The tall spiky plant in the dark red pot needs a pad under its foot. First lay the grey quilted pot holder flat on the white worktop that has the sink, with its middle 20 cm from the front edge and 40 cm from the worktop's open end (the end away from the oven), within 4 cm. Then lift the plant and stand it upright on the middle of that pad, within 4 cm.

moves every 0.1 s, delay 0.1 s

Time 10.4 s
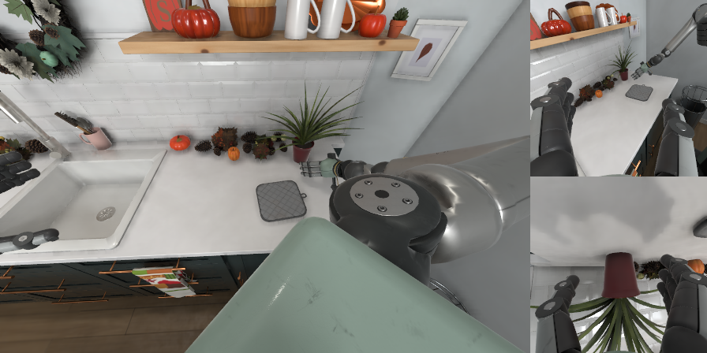C547 R556631393468556576408500461118t500431645i523567647m500567647r477567647e620538300 L409554289569516570566525429126t500576645i523426647m500426647r477426647e379583177

hold
R499499503
R497499507
R494501514
R491502520
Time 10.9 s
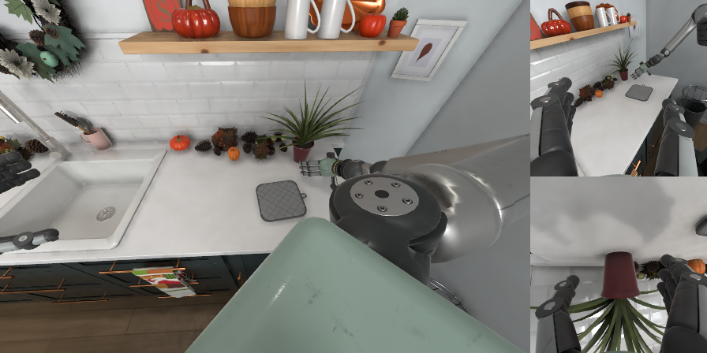C547 R555632395468556576408500461118t500431645i523567647m500567647r477567647e619539303 L409554289569516570566525429126t500576645i523426647m500426647r477426647e379583177

R489502526
R488502528501500500500
R490502525
R491500522
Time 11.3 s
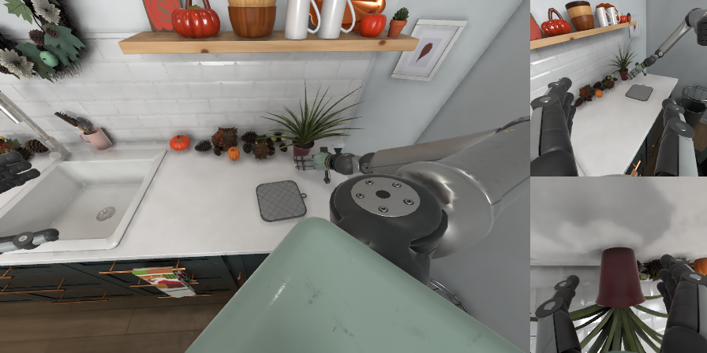C547 R551633407467556576408500461118t500431645i523567647m500567647r477567647e616542313 L409554289569516570566525429126t500576645i523426647m500426647r477426647e379583177

R492500519
R492500517
R494499513
R496499508
